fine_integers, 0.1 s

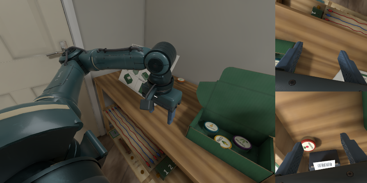R 492 -238 136, 27 -2 -96, 14 99 2, 71. L 352 208 146, 18 0 -98, 0 100 0, 68. Base. Head 45 33. Camera 92 63 430, 59 59 -55, 70 -71 0
49210,-23847,13551,2092,28554,-39,7079,35249,20817,14608,54,29603,-54,6773,0,0,0,7812,5793

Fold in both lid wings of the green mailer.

49205,-23889,13536,2089,28542,-12,7079,35256,20777,14619,53,29611,-29,6773,101,-94,348,7807,5793
